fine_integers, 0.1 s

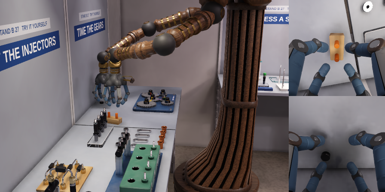R 782 19 53, 0 0 -100, 70 71 0, 77, tips 0 -48 179, 48 0 179, 0 49 179, -49 0 179. L 624 345 129, 0 0 -100, -51 86 0, 56, tips 0 38 179, 38 0 179, 0 -38 179, -38 0 179. Base. Camera 163 2208 742, 15 -95 -29, -99 -15 0
78248,1875,5325,-11907,-29033,24,7741,0,-4833,17867,4841,-28,17913,-5,4868,17883,-4907,-34,17919,62413,34541,12892,-8263,30291,0,5586,0,3795,17852,3814,-4,17907,-28,-3751,17895,-3789,9,17862,0,0,0

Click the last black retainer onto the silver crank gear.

78306,1964,3092,-11915,-29074,-12,7753,0,-4828,17853,4855,12,17868,5,4877,17877,-4890,44,17844,62422,34549,12881,-8264,30294,-7,5575,0,3762,17850,3747,-32,17831,-28,-3772,17833,-3716,26,17809,7,8,-3
